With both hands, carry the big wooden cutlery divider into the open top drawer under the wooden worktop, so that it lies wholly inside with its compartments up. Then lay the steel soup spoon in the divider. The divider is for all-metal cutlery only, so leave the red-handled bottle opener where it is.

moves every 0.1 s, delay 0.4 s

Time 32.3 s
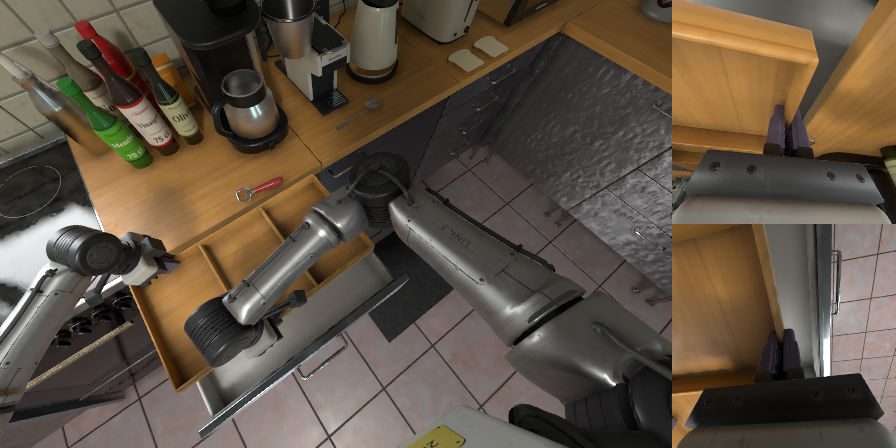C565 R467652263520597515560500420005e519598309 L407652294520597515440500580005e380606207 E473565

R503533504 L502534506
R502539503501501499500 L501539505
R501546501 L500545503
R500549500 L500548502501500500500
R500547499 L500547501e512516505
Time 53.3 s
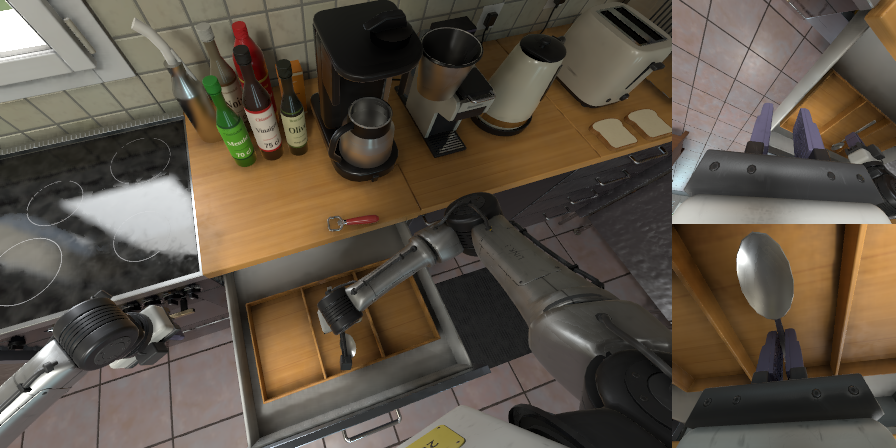C565 R502697268500600500405500470008e570627306 L416651255500600500574500567028e372596186 E473565

hold
R499500500
hold
R500500500
hold
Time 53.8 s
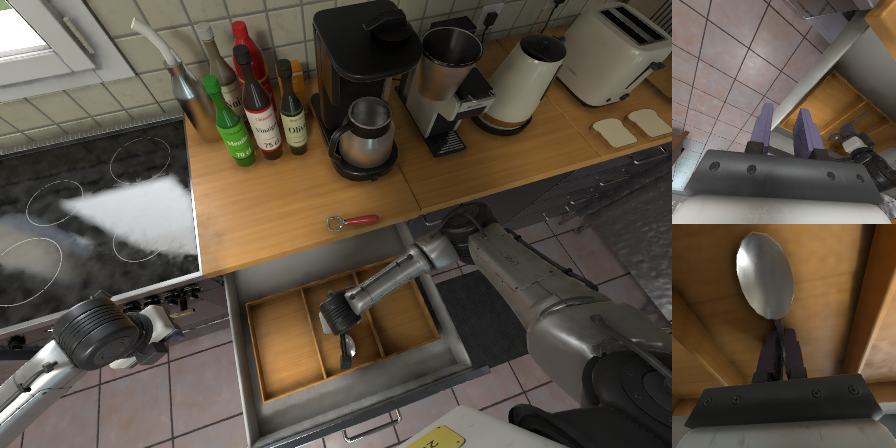C565 R502705268500600500405500469008e570629304 L416650255500600500574500567028e372596186 E473565

hold
hold
hold
R500489500
R500477500
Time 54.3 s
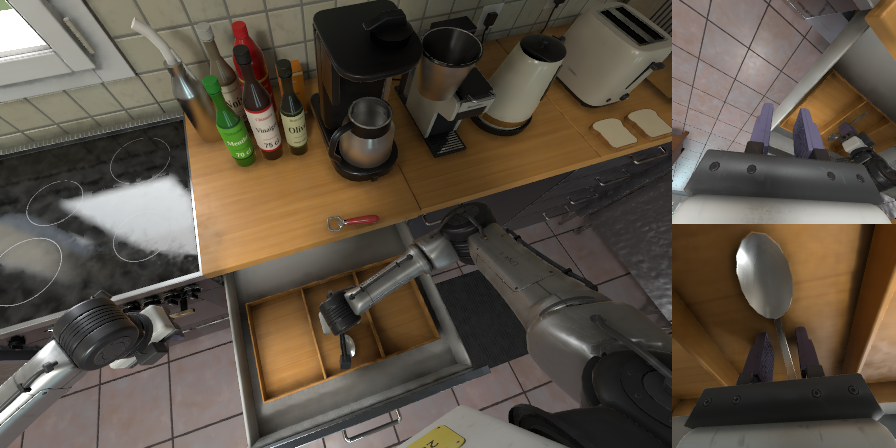C565 R502705268500600500405500469030e570629304 L416650255500600500574500567028e372596186 E473565

R500468501
R501462500e503485512
R501457500e501482514
R500454500e500482514
R500454500500500500500e499483512
